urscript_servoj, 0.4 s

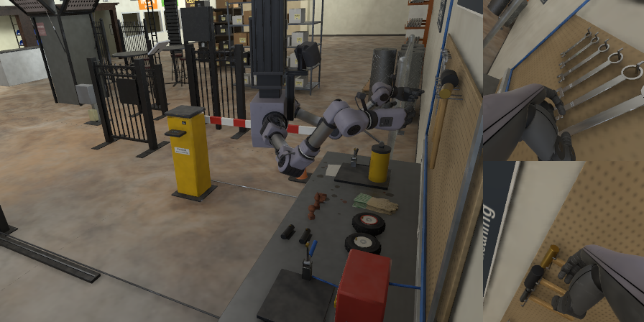R joints 63 69 79 106 -67 70, 531 -546 853, 41 91 8, 91 -41 -7, 31, tips 15 24 124, 22 69 125, 5 69 125, -13 69 121, -33 71 109. L joints 63 -13 76 -25 -60 109, 790 188 712, 89 -46 -6, -44 -87 21, 18, tips 16 -24 108, 23 -69 110, 5 -43 74, -11 -40 66, -27 -38 59. Torso joints 694. Base. Camera 267 -1780 1196, -22 88 -42, 97 22 -5
servoj([1.0953, 1.2061, 1.3714, 1.8484, -1.1759, 1.2182]) # right
rq_move(174) # right
set_thumb([0.015, 0.024, 0.124]) # right
set_index([0.022, 0.069, 0.125]) # right
set_middle([0.005, 0.069, 0.125]) # right
set_ring([-0.013, 0.069, 0.121]) # right
set_little([-0.033, 0.071, 0.109]) # right
servoj([1.0916, -0.2242, 1.3230, -0.4326, -1.0468, 1.8947]) # left
rq_move(208) # left
set_thumb([0.016, -0.024, 0.108]) # left
set_index([0.023, -0.069, 0.110]) # left
set_middle([0.005, -0.043, 0.074]) # left
set_ring([-0.011, -0.040, 0.066]) # left
set_little([-0.027, -0.038, 0.059]) # left
set_torso([0.694])
set_base([0.000, 0.000, 0.0000])

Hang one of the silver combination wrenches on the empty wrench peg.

servoj([1.0955, 1.2052, 1.3714, 1.8476, -1.1749, 1.2186]) # right
set_index([0.023, 0.070, 0.125]) # right
servoj([0.8945, -0.2489, 1.6587, -0.4088, -1.1597, 1.7820]) # left
set_thumb([0.015, -0.024, 0.108]) # left
